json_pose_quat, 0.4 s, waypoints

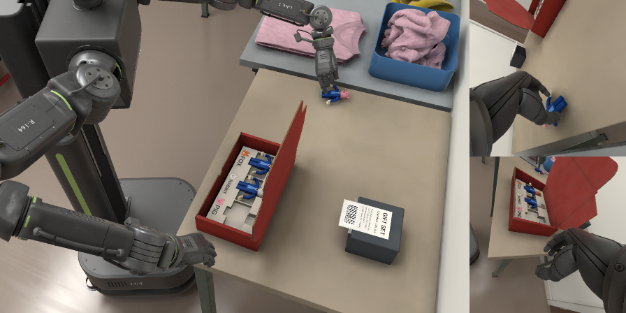R 262 -458 889, -6 3 -100, 87 48 -4, 34, tips 13 16 104, 18 62 105, 3 62 105, -11 63 102, -23 64 91. L 658 140 822, 32 -5 -95, 17 99 0, 23, tips 13 -15 105, 13 -64 105, 5 -37 62, -9 -34 55, -18 -33 50. Base. Camera 344 -871 1760, 2 62 -79, 100 -3 0
{"right": {"position": [0.262, -0.458, 0.889], "rotation": [0.036, -0.508, -0.860, 0.003], "gripper": 0.034, "thumb": [0.013, 0.016, 0.104], "index": [0.018, 0.062, 0.105], "middle": [0.003, 0.062, 0.105], "ring": [-0.011, 0.063, 0.102], "little": [-0.023, 0.064, 0.091]}, "left": {"position": [0.658, 0.140, 0.822], "rotation": [0.163, 0.085, 0.983, -0.013], "gripper": 0.023, "thumb": [0.013, -0.015, 0.105], "index": [0.013, -0.064, 0.105], "middle": [0.005, -0.037, 0.062], "ring": [-0.009, -0.034, 0.055], "little": [-0.018, -0.033, 0.050]}, "base": [0.000, 0.000, 0.000]}

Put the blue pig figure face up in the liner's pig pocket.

{"right": {"middle": [0.003, 0.063, 0.106]}, "left": {"position": [0.663, 0.130, 0.792], "rotation": [0.164, 0.086, 0.983, -0.013], "index": [0.012, -0.064, 0.105]}}
